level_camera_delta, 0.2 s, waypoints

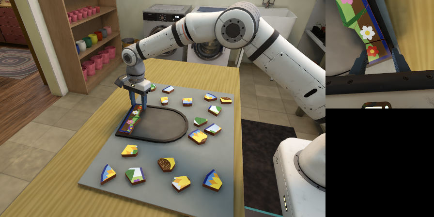R -107 502 701, 0 100 0, -84 0 55, 50. Camera 539, 0 60 80, 100 1 0

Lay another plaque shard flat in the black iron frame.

R500501500500500500515
